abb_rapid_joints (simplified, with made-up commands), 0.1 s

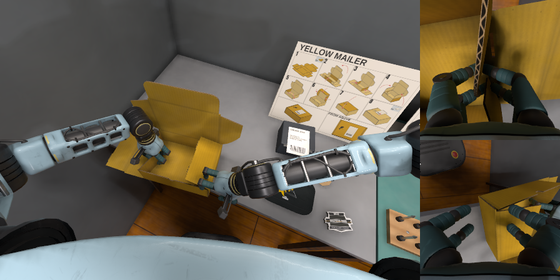R joints 75 33 -121 124 35 -42 40, 297 16 873, 14 49 -86, 23 83 51, 56, tips 19 -36 119, 19 36 118, -19 37 119, -19 -36 119. L joints 41 52 -72 98 59 -73 -63, 414 240 812, -1 -2 -100, 32 95 -2, 0, tips 18 -7 122, 19 -19 126, -19 -7 121, -19 7 121. Torso joints 784. Base. Head 6 59. Camera 116 5 1469, 51 5 -86, 10 -99 0
T_ROB_R: MoveAbsJ [74.9,32.6,-120.6,124.1,34.5,-42.1,40.0], v10, fine, tool0;
T_ROB_R: g_MoveTo 55.9;
T_ROB_R: Set_thumb [18.6,-36.5,118.8];
T_ROB_R: Set_index [18.6,35.6,117.9];
T_ROB_R: Set_middle [-18.6,37.0,118.7];
T_ROB_R: Set_ring [-18.6,-36.2,118.9];
T_ROB_L: MoveAbsJ [41.3,51.8,-72.2,97.8,59.1,-72.8,-62.6], v10, fine, tool0;
T_ROB_L: g_MoveTo 0.0;
T_ROB_L: Set_thumb [18.1,-6.8,121.6];
T_ROB_L: Set_index [18.6,-19.3,125.6];
T_ROB_L: Set_middle [-18.6,-7.4,121.3];
T_ROB_L: Set_ring [-18.6,7.4,121.1];
Set_torso [784.1];
Set_base [0.0,0.0,0.0];
Set_head [5.7,59.0];

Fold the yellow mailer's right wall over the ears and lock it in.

T_ROB_R: MoveAbsJ [75.9,32.2,-120.7,123.3,37.3,-41.1,39.0], v40, fine, tool0;
T_ROB_R: g_MoveTo 60.4;
T_ROB_R: Set_thumb [18.5,-36.7,118.8];
T_ROB_R: Set_index [18.6,42.4,119.8];
T_ROB_R: Set_middle [-18.6,41.9,119.7];
T_ROB_R: Set_ring [-18.6,-36.3,118.9];
T_ROB_L: MoveAbsJ [40.7,50.9,-73.1,96.6,57.7,-72.0,-62.6], v60, fine, tool0;
T_ROB_L: Set_thumb [18.4,-22.8,107.7];
T_ROB_L: Set_index [19.6,0.7,119.9];
T_ROB_L: Set_middle [-18.6,0.9,117.2];
T_ROB_L: Set_ring [-18.6,-1.4,117.0];
Set_torso [783.1];
Set_head [5.9,59.0];
